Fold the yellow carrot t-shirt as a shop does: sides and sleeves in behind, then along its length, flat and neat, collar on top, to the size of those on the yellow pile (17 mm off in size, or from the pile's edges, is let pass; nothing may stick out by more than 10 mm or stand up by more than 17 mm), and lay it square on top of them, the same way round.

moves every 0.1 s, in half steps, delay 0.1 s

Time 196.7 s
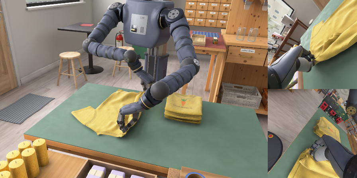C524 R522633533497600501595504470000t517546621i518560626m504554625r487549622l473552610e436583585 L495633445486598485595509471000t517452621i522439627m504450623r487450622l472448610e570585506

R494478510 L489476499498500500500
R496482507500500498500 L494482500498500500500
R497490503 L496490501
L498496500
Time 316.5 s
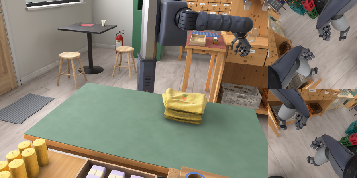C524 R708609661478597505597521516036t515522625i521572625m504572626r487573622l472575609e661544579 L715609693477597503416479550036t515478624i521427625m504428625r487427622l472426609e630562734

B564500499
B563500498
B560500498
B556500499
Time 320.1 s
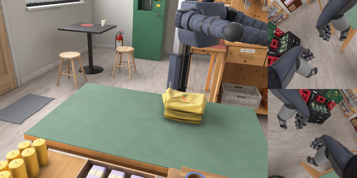C524 R706609516494597522558521421036t515522625i521572625m504572626r487573622l472575609e618544518 L738609524493597522506479598036t515478624i521427625m504428625r487427622l472426609e738562620

B500500415
B500500417
B500500418
B500500420
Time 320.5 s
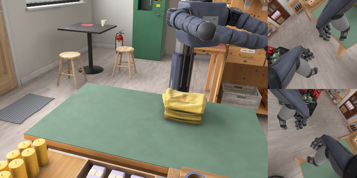C524 R673609495500597523537521409036t515522625i521572625m504572626r487573622l472575609e588544519 L706609495498597523530479593036t515478624i521427625m504428625r487427622l472426609e730562588

B500500422
R502500501 B500500425
B500500428
B500500431
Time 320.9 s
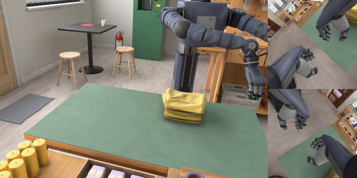C524 R639609484506597522514521403036t515522625i521572625m504572626r487573622l472575609e562544528 L671609477504597523551479583036t515478624i521427625m504428625r487427622l472426609e716562561

L502498501 B500500435
B500500439
B500500443
B500500446
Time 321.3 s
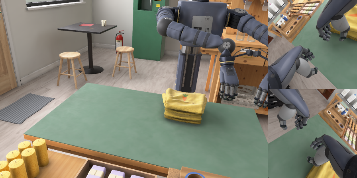C524 R610609481510597521496521402036t515522625i521572625m504572626r487573622l472575609e542544540 L639609468508597522566479572036t515478624i521427625m504428625r487427622l472426609e699562541

L502500501 B500500451
B500500456
R502500500 B500500461
B500500466
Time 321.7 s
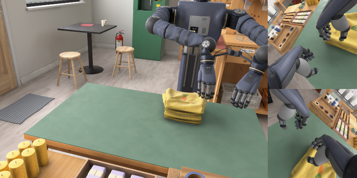C524 R590609483512597519483521404036t515522625i521572625m504572626r487573622l472575609e528544551 L618609466511597520575479563036t515478624i521427625m504428625r487427622l472426609e684562529

L502500500 B500500472
B500500477
R502498500 B500500482
R504498500 L504500500 B500500488
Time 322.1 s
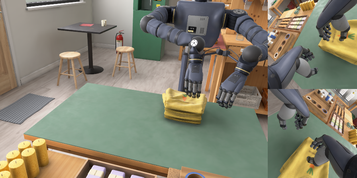C524 R575609486514597518474521406036t515522625i521572625m504572626r487573622l472575609e521544559 L602609466513597519581479555036t515478624i521427625m504428625r487427622l472426609e674562523

B500500494
hold
R500500500
hold
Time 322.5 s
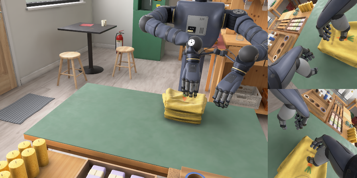C524 R573609486514597518472521406036t515522625i521572625m504572626r487573622l472575609e519544561 L599609466513597519582479554036t515478624i521427625m504428625r487427622l472426609e672562521

hold
E493500
E471499
E441499
E418498
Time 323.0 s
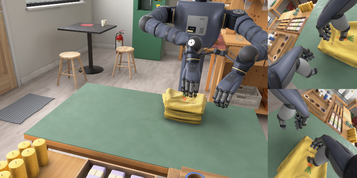C524 R573609486514597518472521406036t515522625i521572625m504572626r487573622l472575609e519544561 L599609466513597519582479554036t515478624i521427625m504428625r487427622l472426609e672563522

E414499
E433499
hold
hold
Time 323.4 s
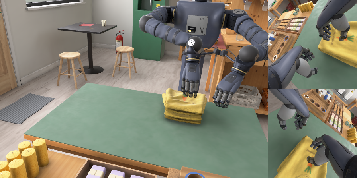C524 R573609486514597518472521406036t515522625i521572625m504572626r487573622l472575609e519544561 L599609466513597519582479554036t515478624i521427625m504428625r487427622l472426609e672563522

hold
hold
hold
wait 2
R487494528490490501500t500499500r500501500 L503494533492496507500t500501500m500499500l500499500
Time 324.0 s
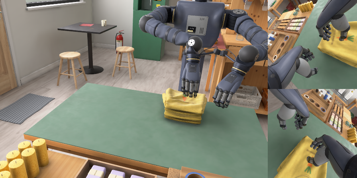C524 R573609486514597518472521406036t515522625i521572625m504572626r487573622l472575609e519544561 L599609466513597519582479554036t515478624i521427625m504428625r487427622l472426609e672563522

R478490557478480504500i500501500m500501500l500501500 L510490564486492515500r500499500
R472490569473476503500 L513490578483490519500l500499500
R473492569475474502500t500499500i500501500 L510490577483490519500t500501500i500499500m500499500l500499500
R473496563477474502500 L508494571483490519500
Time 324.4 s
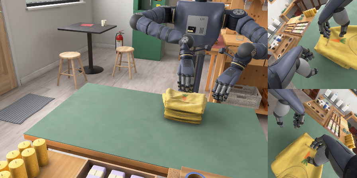C524 R569607495511599506483508402037t515521625i521573625m504573626r487573622l472576609e506542567 L600607476503599510580491559037t515479624i521427625m504427625r487426622l472425609e686566527

R474500558477476502500t500499500i500501500r500501500l500501500 L506498566483490519500l500499500
R475500556475476502500e442506557 L506500564485490518500
R477498555476474504500t500499500m500501500 L505500562485490518500t500501500i500499500m500499500r500499500l500499500
R476500553476474504500 L504500558483490519500
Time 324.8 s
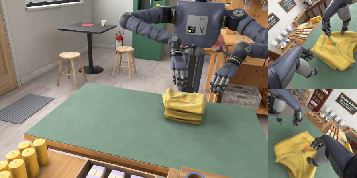C524 R563606509509599487505486401038t515520624i521574625m504573626r487574622l472576609e491544580 L602607492488599495574512566039t515480624i521427625m504426625r487426622l472424609e700569536

R478502550477476502500 L502500554483492519500
R479504548481484500500 L501502551486498515500
R477506544483490500500 L502506546487504511500
R479510542485492499500 L500510542488506508500
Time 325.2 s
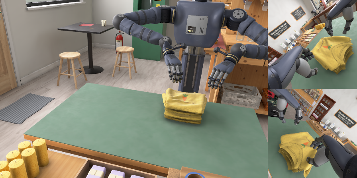C524 R559606518510596474519472406039t515520624i521574625m504574626r487574622l472576609e481548594 L602606502477596484569528567040t515480624i521426625m504426625r487425622l472423609e708573544

R481514541485494499500 L500514540488506508500e521506524
R482516538485494499500 L499516539488508508500e519508525
R481520536485494499500 L498520537488508508500
R482522534485494499500 L496520536489506510500
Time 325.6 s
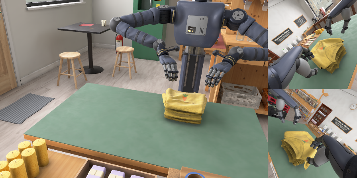C524 R554609527512592462524460412039t515520624i521574625m504574626r487574622l472576609e476554607 L601609512469592476570540559040t515480624i521426625m504425625r487425622l472423609e713575550

R484520531487494498500e490518550 L496520531491506510500
R490514519492496501500 L498514518494504506500
R498506505498498501500 L499506504
hold
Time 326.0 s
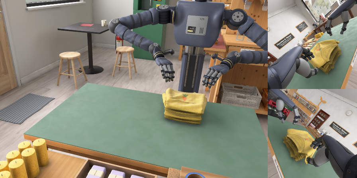C524 R551613532514588455527453416039t515520624i521574625m504574626r487574622l472576609e473558617 L600612517463588471570547554040t515480624i521426625m504425625r487425622l472423609e715579556

R499500498
hold
hold
L499498503
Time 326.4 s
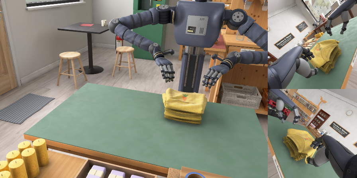C524 R551613532514588455527453416039t515520624i521574625m504574626r487574622l472576609e473558617 L600613517463588471570547554040t515480624i521426625m504425625r487425622l472423609e715579556

R498500501
L498500501
hold
hold
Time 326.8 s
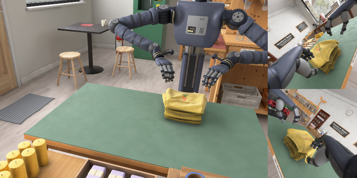C524 R551613532514588455527453416039t515520624i521574625m504574626r487574622l472576609e473558617 L600613517463588471570547554040t515480624i521426625m504425625r487425622l472423609e715579556

hold
R497510491503494501500 L497514492498504501500
R495520480507486502500 L493526487498508501500
R495524479510484503500 L492530488499508503500
R495522480508484504500 L493526487499506503500
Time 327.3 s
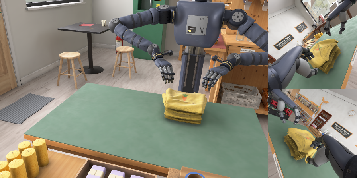C524 R550615530516590458531455416039t515520624i521574625m504574626r487574622l472576609e473557616 L599615516462588472571548552040t515480624i521426625m504425625r487425622l472423609e714580556

R497518484508484504500 L494524489499508503500
R499514485508486504500 L493520492499508503500
R500514487505492502500 L494518494
R501516491 L494518494
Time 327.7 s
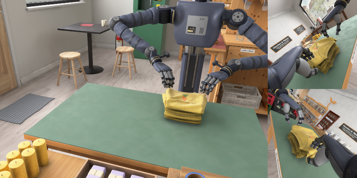C524 R550619527517592466542461418039t515520624i521574625m504574626r487574622l472576609e474553611 L598621513458587473573549547040t515480624i521426625m504425625r487425622l472423609e713581556

R502516493 L492516496
R504512494 L492514496
R504508494 L495510498
R502506495 L497506497
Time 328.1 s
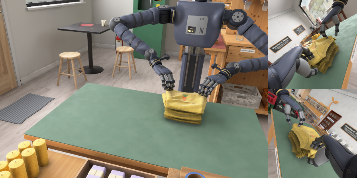C524 R550622525518593467543462418039t515520624i521574625m504574626r487574622l472576609e475554608 L596624512458587473573550547040t515480624i521426625m504425625r487425622l472423609e711584556

hold
hold
R500500500 L498500501
hold
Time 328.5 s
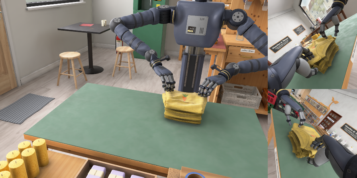C524 R551623524518593467543462418039t515520624i521574625m504574626r487574622l472576609e476555608 L595625512458587473573550547040t515480624i521426625m504426625r487425622l472423609e711585556

Lm500500501
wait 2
L499502498
hold
L500500500
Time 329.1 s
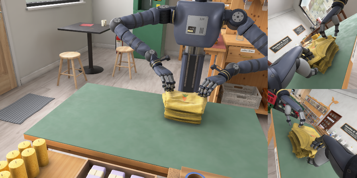C524 R551623524517593467543462418039t515520624i521574625m504574626r487574622l472576609e476555608 L595625512458587473573550547040t515480624i521426625m504426626r487425622l472423609e710585556

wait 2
Rt501502500i500499500m500499500r500496500l500496500 L499500498m500501499r500503500l500503500
R501500497t501507499i500496499m500498499r500494500l500494500 L497500497t501493499i500503499m500503499r500506500l500506500
R501500496t500504500i500497500m500496500r500496500l500498500 L495500498t500497500i500503500m500504500r500504500l500503500
R501500496t500506499i500497500m500498500r500497500l500497500 L495500498t500496500i500504500m500504500r500505500l500504500
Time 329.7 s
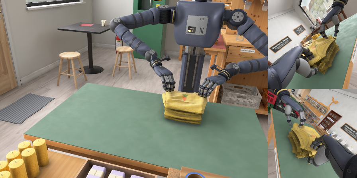C524 R551623524518593467543462418034t515524624i521572625m504573625r487570622l472572609e476555608 L595625511458587473573550547035t515477624i521427625m504428625r487429622l472427609e710585555

R501500497t501516496i500492499m500495499r500497500l500497500 L495500498t500498501m500504501
R501500497t500503500i500496500m500495500r500496500l500495500 L495500498t500497500i500504500m500505500r500505500l500505500
R501500497t500500501i500497500 L497500497t500496500i500504500m500505500
R501500497t499497502i500498501m500496501r500496500l501495500 L497500497t500495500i500504500m500505500r500504499l500505500
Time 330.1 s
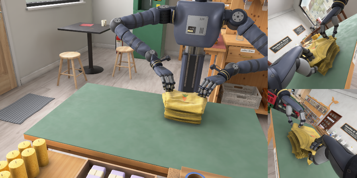C524 R551623523517593467543462418019t515532623i521566625m504567625r487566622l472568609e476555607 L594625511458587473573550547027t515475624i521432625m504433625r487434622l472432609e709585555

R501500497t500501501i500496500m500495500 L497500497i500504500m500504500
R501500497t500503500i500496500m500495500r500495500l500495500 L497500499t500495500i500504500m500505500r500504500l500505500
Rt500504500i500495500m500495500 L497500499t501494500i500504501m500505500
R499500498t501513496i500493498m500496498r500495500l500496500 L495502498t501494500i500504501
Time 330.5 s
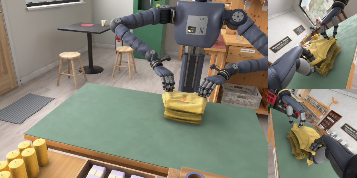C524 R551623523517593467543462418015t515532624i521562625m504562626r487561622l472563610e476555606 L593624511458587473573550547020t514472625i521436625m504437626r487438622l472437609e709585554

R499500498t503525490i499487495m500493497r500495500l500496500 L497502499500500500500t502491498i500504499m500503499r501505500l501504500
Rt503527488i499486494m500492496l500496500 L497502499t503477492i499511496m500508497r500506500l500505500
Rt502515493i499492497m500495498 Lt504472489i499514495m500509497l500505500
Rt501507497i500495499m500497499 Lt504476490m500509497
